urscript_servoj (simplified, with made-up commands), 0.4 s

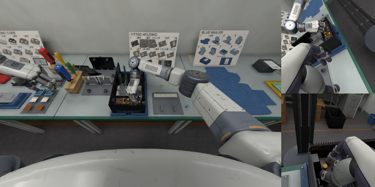R joints 72 3 -87 57 117 -107 -81, 434 10 104, -33 -32 -89, -83 54 12, 9, tips 15 30 124, 15 63 125, 6 44 71, -10 41 64, -22 41 57. L joints 57 92 -48 101 129 -89 -74, 389 429 278, 1 0 -100, -9 100 0, 54, tips 15 -12 124, 24 -81 126, 6 -82 126, -10 -40 66, -21 -39 59. Torso joints 678. Base. Head 0 54. Camera 123 0 614, 58 0 -81, 0 -100 0
right: servoj([1.2533, 0.0472, -1.5102, 0.9943, 2.0498, -1.8651, -1.4098])
right: rq_move(232)
right: set_thumb([0.015, 0.030, 0.124])
right: set_index([0.015, 0.063, 0.125])
right: set_middle([0.006, 0.044, 0.071])
right: set_ring([-0.010, 0.041, 0.064])
right: set_little([-0.022, 0.041, 0.057])
left: servoj([0.9973, 1.6091, -0.8363, 1.7563, 2.2442, -1.5446, -1.2842])
left: rq_move(111)
left: set_thumb([0.015, -0.012, 0.124])
left: set_index([0.024, -0.081, 0.126])
left: set_middle([0.006, -0.082, 0.126])
left: set_ring([-0.010, -0.040, 0.066])
left: set_little([-0.021, -0.039, 0.059])
set_torso([0.678])
set_base([0.000, 0.000, 0.0000])
set_head([0.0013, 0.9489])

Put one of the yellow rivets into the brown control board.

right: servoj([1.3477, 0.0464, -1.5388, 1.0230, 2.1579, -1.8718, -1.3635])
right: rq_move(255)
right: set_thumb([0.016, 0.039, 0.122])
right: set_index([0.016, 0.057, 0.124])
right: set_middle([0.006, 0.044, 0.069])
right: set_ring([-0.010, 0.040, 0.061])
right: set_little([-0.021, 0.040, 0.055])
left: servoj([0.9974, 1.6077, -0.8362, 1.7548, 2.2435, -1.5454, -1.2841])
left: rq_move(112)
left: set_index([0.023, -0.082, 0.126])
left: set_middle([0.006, -0.081, 0.126])
left: set_little([-0.021, -0.040, 0.059])
set_base([0.000, 0.000, -0.0001])
set_head([0.0007, 0.9477])
